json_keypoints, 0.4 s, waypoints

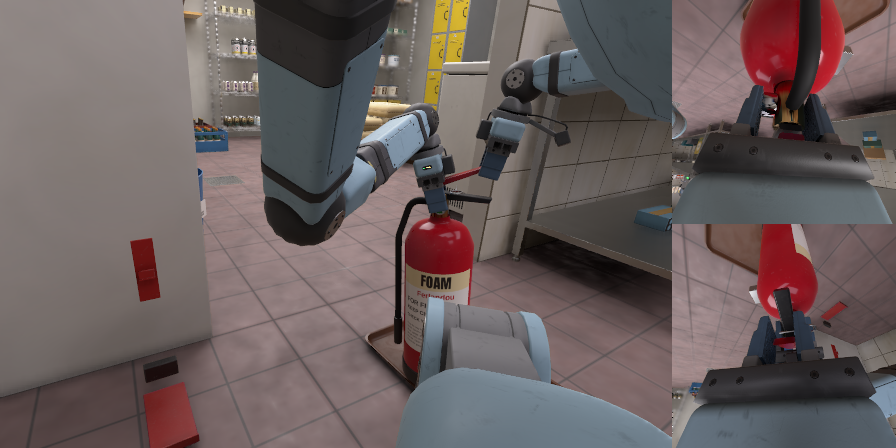R 650 176 565, -1 17 -99, -100 -5 1, 24. L 638 265 487, 1 -35 -94, 100 5 -1, 48. Camera -163 219 719, 88 31 -35, 34 -94 4
{"right": {"points": [651.3, 155.2, 682.8, 671.8, 176.8, 564.4, 627.4, 174.7, 564.7]}, "left": {"points": [637.3, 306.9, 600.1, 672.0, 267.0, 487.1, 604.1, 263.8, 487.9]}}

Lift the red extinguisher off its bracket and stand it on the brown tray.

{"right": {"points": [716.1, 100.7, 692.5, 725.8, 119.8, 574.0, 705.8, 119.2, 573.9]}, "left": {"points": [704.4, 259.5, 619.6, 735.4, 216.8, 508.0, 677.5, 214.9, 507.7]}}
